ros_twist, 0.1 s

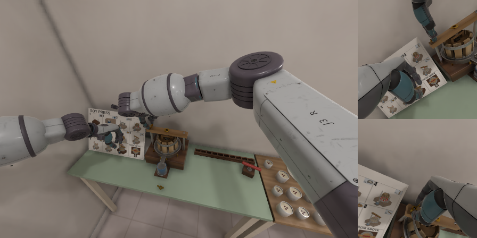R 708 239 256, 7 -1 -100, 95 -32 7, 11, tips 21 36 153, 24 80 155, 9 54 90. L 593 407 198, 1 0 -100, -99 12 -1, 14, tips 22 -41 153, 34 -75 155, 9 -76 155. Base. Head 6 38. Camera 155 8 746, 78 8 -62, 11 -99 0

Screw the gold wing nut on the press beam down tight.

right_twist: {linear: {x: -0.058, y: -0.027, z: 0.071}, angular: {x: 0.00, y: 0.00, z: 0.00}}
right_gripper: {position: 0.007}
right_thumb: {thumb_x: 0.004, thumb_y: 0.038, thumb_z: -0.005}
right_index: {index_x: 0.011, index_y: -0.043, index_z: -0.006}
right_middle: {middle_x: 0.000, middle_y: 0.000, middle_z: 0.000}
left_twist: {linear: {x: 0.002, y: -0.001, z: 0.005}, angular: {x: 0.01, y: -0.01, z: -0.85}}
left_gripper: {position: 0.014}
left_thumb: {thumb_x: 0.000, thumb_y: 0.000, thumb_z: 0.000}
left_index: {index_x: 0.000, index_y: 0.000, index_z: 0.000}
left_middle: {middle_x: 0.000, middle_y: 0.000, middle_z: 0.000}
cmd_vel: {linear: {x: 0.000, y: 0.000}, angular: {z: 0.00}}
head: {pan: 0.00, tilt: 0.00}
